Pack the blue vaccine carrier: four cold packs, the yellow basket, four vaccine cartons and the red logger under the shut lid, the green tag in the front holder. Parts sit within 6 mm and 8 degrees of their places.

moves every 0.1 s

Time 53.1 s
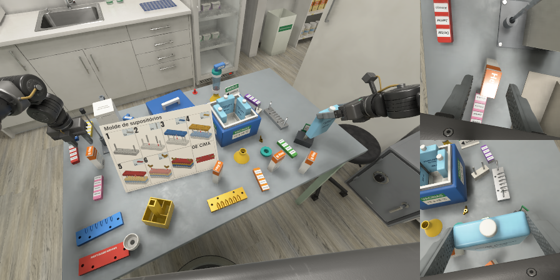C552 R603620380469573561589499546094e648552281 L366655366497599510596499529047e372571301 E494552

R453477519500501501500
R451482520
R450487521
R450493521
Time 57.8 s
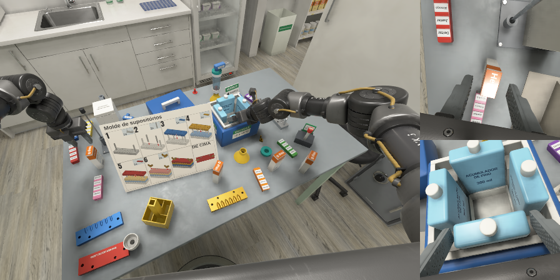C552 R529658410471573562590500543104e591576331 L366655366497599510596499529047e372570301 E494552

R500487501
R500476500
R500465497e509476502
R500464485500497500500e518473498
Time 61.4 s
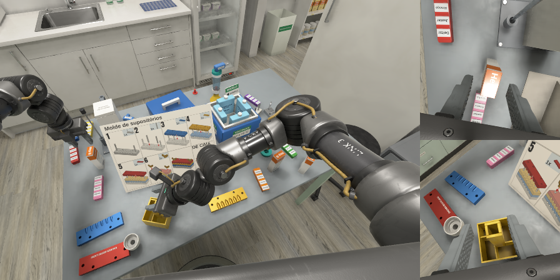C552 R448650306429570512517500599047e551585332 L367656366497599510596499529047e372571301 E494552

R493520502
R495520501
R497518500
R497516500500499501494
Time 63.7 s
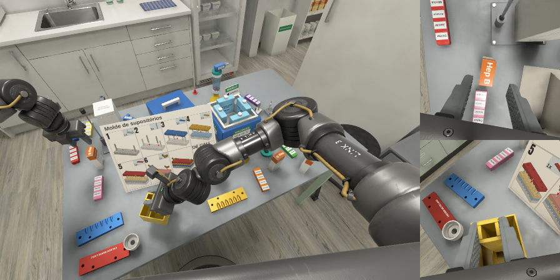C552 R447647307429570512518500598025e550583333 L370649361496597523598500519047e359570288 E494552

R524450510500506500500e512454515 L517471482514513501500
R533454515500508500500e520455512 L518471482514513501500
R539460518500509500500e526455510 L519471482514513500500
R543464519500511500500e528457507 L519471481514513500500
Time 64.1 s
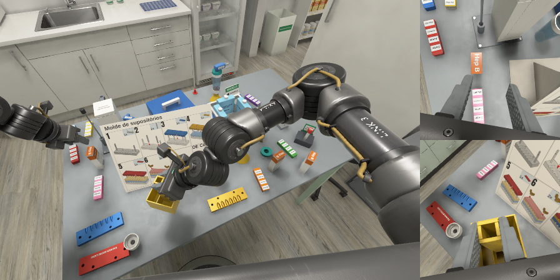C552 R459628313431570520527500596025e557564338 L377637354500591543600500501047e348567271 E494552

R545467520500512500500e530456504 L519471482514513499500
R546467522501512500500e532453500 L518471481514513498500
R545470526500512500500e537457497 L517473482513513498500
R545474530500512500500e542463493 L516475484512511498500
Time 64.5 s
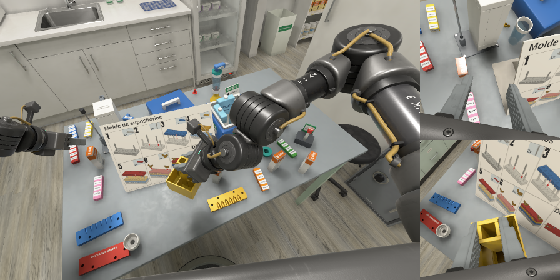C552 R477615322435569531543500590025e571547339 L384625346510580559599500483047e341564256 E494552

R545477535500512500500e547473490 L513481488509509498500
R544481538500512500500e548480487 L509487493506506498500
R541485541500512500500 L505493497503503498500
R539489545500512500500
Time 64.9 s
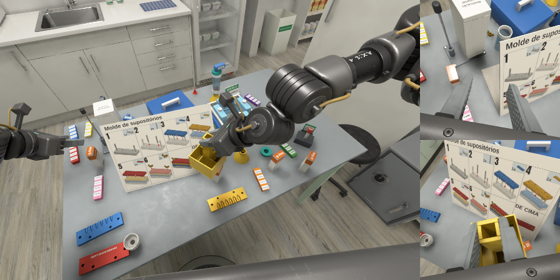C552 R494607337441569541557500582025e590538333 L388619343517574565597500474047e339561248 E494552

R537493548500512500500
R535497550501512500500
R532500550501511500500 L500500500
R530501551500511500500e519503490
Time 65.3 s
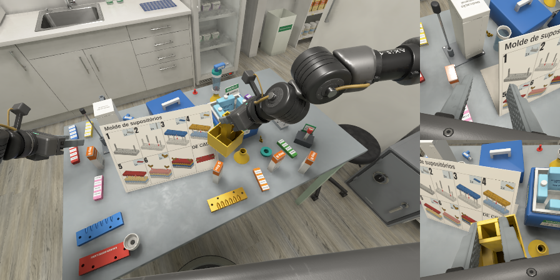C552 R509605358449569551570500571025e605540327 L388619343518574565597499474047e339561248 E494552

R527503552500510500500
R523504554500510500500
R519506555500510500500
R515508556501509500500
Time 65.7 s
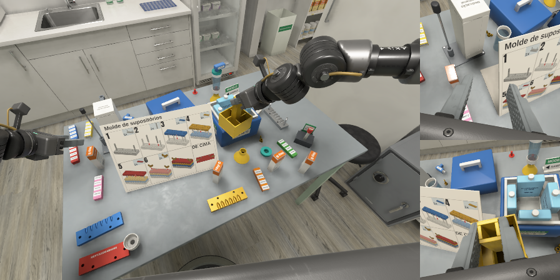C552 R519607380456570557580501560025e608542326 L388619343518574565597500474047e339561248 E494552

R511510556501509500500e485508509
R508511557500508500500e478508513
R503511557500507500500e472509515
R500513556501507499500e467511515
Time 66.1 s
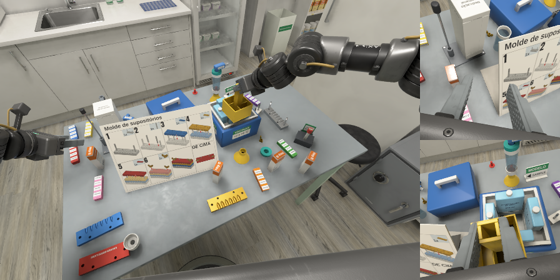C552 R522611404463570561586501551025e600546330 L388619343518574565597500474047e339561248 E494552

R498513553501506499500e463511516
R498512547500505500500
R498509536500504500500
R498506524501503500500
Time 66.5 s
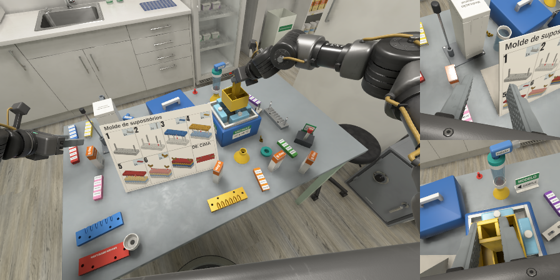C552 R522616423468570564589500545025e587550335 L388619343518574565597499474047e339561247 E494552

R498503512501502500500
R499500505
hold
hold
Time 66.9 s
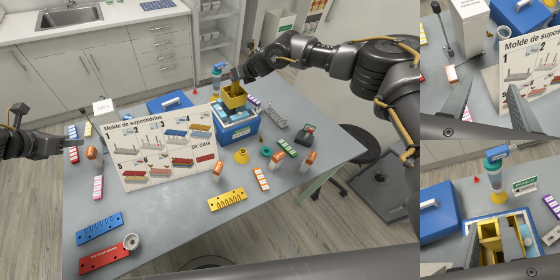C552 R522617427469569565590500543025e583552336 L388619343518574565597499474047e339561248 E494552

hold
hold
hold
L501500499
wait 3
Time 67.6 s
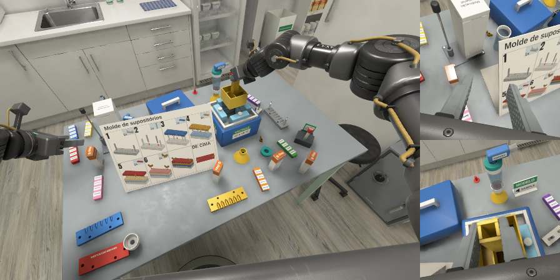C552 R522617427469569565590500543025e583552336 L388619342518574565597499474047e339561248 E494552

R500507499
R500516499
R500530499
R500539500501500501500
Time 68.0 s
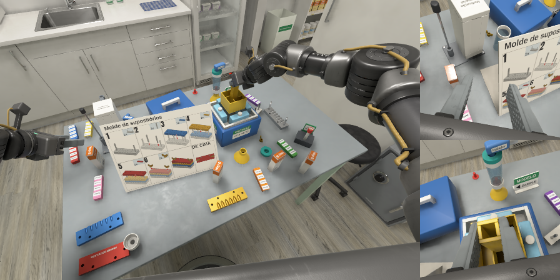C552 R522626427469570565590500543025e582556337 L389619342518574565597499474047e339561248 E494552

R500544499
R500543499
R500537499
R500532499
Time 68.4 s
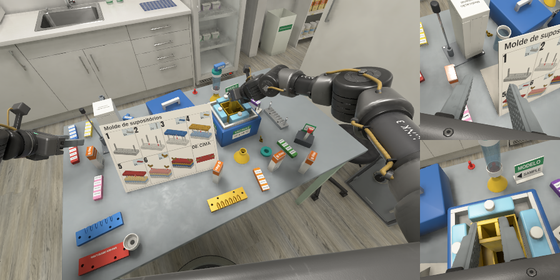C552 R522643427468569565590500543025e579568336 L388619342518574565597499474047e339561248 E494552

R500526499
R500522500
R501521500
R500520499
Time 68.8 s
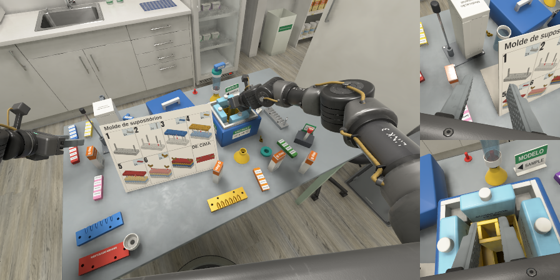C552 R521652427468569565590500543025e575575335 L388619342518574565597499474047e339561248 E494552

R500516499
R501511500
hold
hold
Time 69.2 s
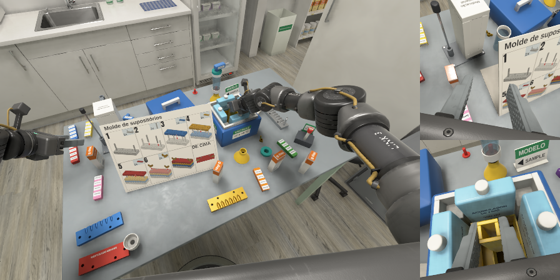C552 R522656427468569566590500543025e573578334 L388619342518574565597499474047e339561248 E494552

hold
R500501499500500500510
R500501499500500500509
hold
R500500500
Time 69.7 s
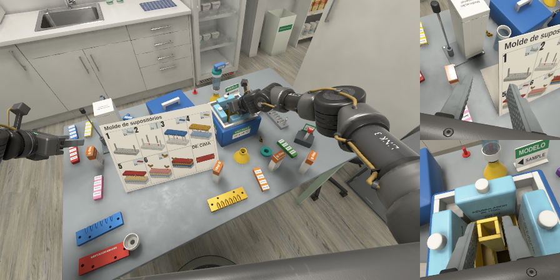C552 R522656426469569566590500543034e573579334 L388619342518574565597499474047e339561248 E494552

R500495501 L499502501499499500500
R500488501 L497506502498497500500
R500477500 L493513507495494501500
R502466498500501500500 L488520512491492502500
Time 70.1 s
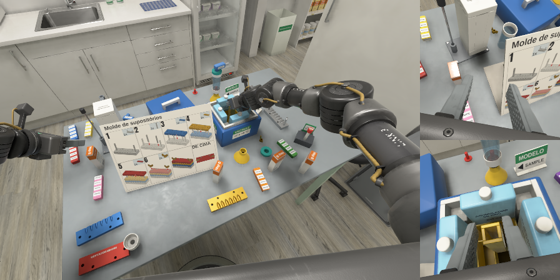C552 R521650427469568566590500543034e575575335 L386623345514577562598499480047e340562251 E494552

R508465491499503500500e524470502 L485525517488489502500
R516473481497507499500 L483527518486488502500
R520485468496511498514 L483528518486487502500
R518494457495514498500 L483528517485487502500
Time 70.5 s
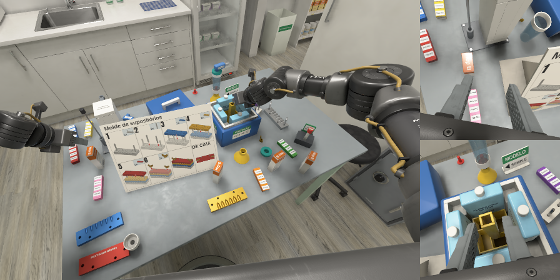C552 R528640417478572566595500532034e586565334 L379634352503588547600499497047e345566265 E494552

R511500449494515499500 L483528518486488501500
R502501445493516499500 L483527518486488500500
R495502444493516499500 L483528518486487500500
R490502444494516499500e482499506 L483528519486487499500
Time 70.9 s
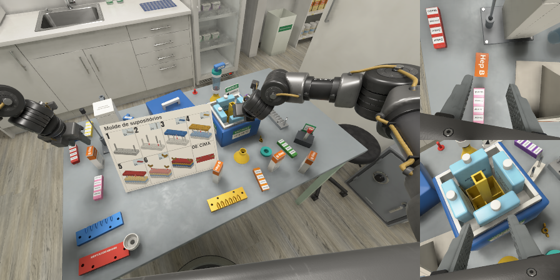C552 R529640394493577563599501510048e591564333 L372646359497596528599499515047e354570281 E494552

R488503446494515499500 L484526517487488498500
R486502446494515499500e461496511 L487523515488490498500
R485502444493515500500e452484512 L490517511491492499500
R485502445494516500500e444473513 L494511507494494499500
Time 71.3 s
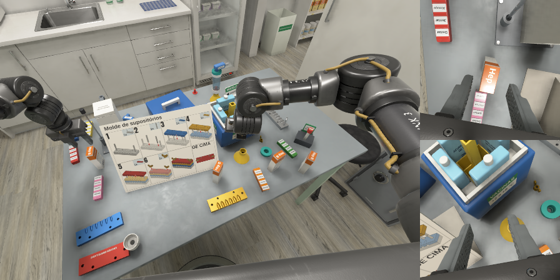C552 R523641372505582557599501490048e578561337 L367655364497599512596499528047e368572297 E494552

R484504446494516500500e437470509 L496505503
R480507447494515500500e432474503 L498502501499499500500
R475512451494514500500e429479498
R471517455494513500500e427485492
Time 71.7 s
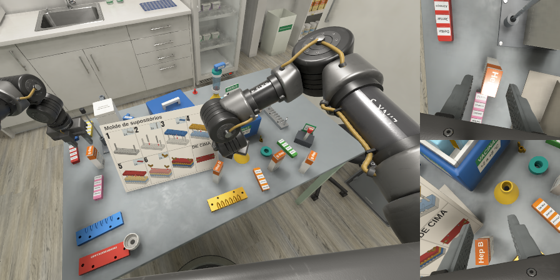C552 R515645352515586549595501470048e552551339 L367655365498599510596499530047e372572301 E494552

R469521463495511501500e432492488
R471522473497508501500e445501487
R475518483498506501500e461506489
R484513490
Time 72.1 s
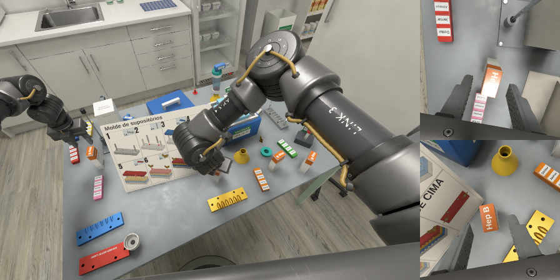C552 R503653342519588544592500460048e529550334 L367656365497599510596499530047e372571301 E494552

R491507494
R497503498499500500500
hold
hold
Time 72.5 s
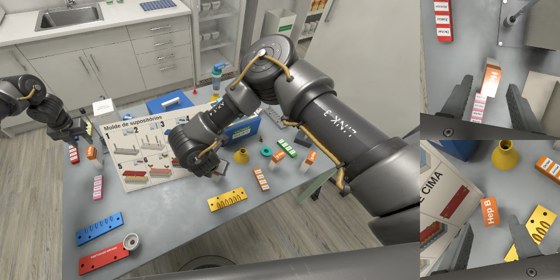C552 R502654341519588543591500459048e526551332 L367655365497599510596499530047e371571300 E494552

hold
R501505502500500500497
R502511504
R503517505500501500500
R503519506500501500497
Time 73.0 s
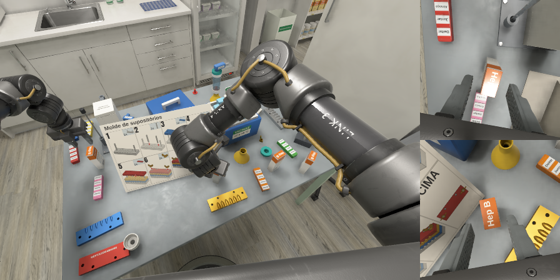C552 R502658342519588543591500459045e527555333 L367655365497599510596499530047e372571300 E494552

R503519506
R503517504501500500497
R502512502
R500508501500500500497
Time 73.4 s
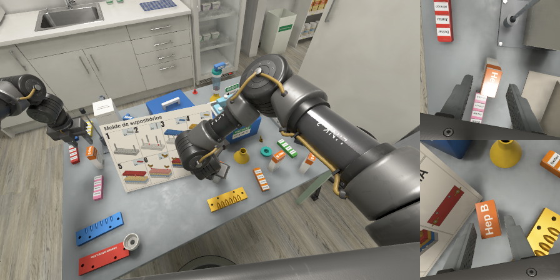C552 R503665344520588543591500458039e527561332 L367655365497599510596499530047e371571300 E494552

hold
hold
hold
R501500500500500501497
